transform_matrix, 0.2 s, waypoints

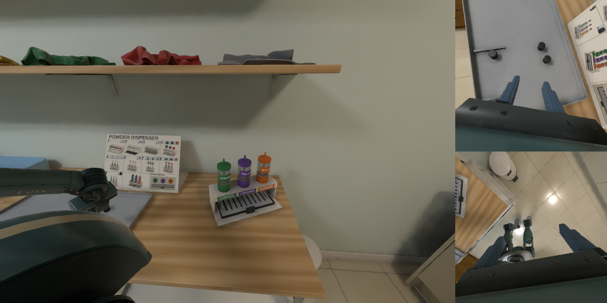R 404 -255 497, 0 0 -100, 0 -100 0, 110. L 166 670 120, -4 57 -82, 100 9 1, 46. Base. Head 34 27. Camera 105 51 555, 74 50 -45, 56 -83 0
right matrix: 1.000 0.000 0.001 0.404 0.000 -1.000 0.001 -0.255 0.001 -0.001 -1.000 0.497; gripper: 0.110
left matrix: -0.083 0.996 -0.044 0.166 0.818 0.093 0.568 0.670 0.570 0.011 -0.822 0.120; gripper: 0.046
base: 0.000 0.000 0.000
head: 0.597 0.466

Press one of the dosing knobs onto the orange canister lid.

right matrix: 1.000 0.000 0.000 0.404 0.000 -1.000 0.001 -0.255 0.000 -0.001 -1.000 0.497
left matrix: -0.179 0.977 -0.118 0.120 0.797 0.214 0.564 0.696 0.576 0.007 -0.817 0.098
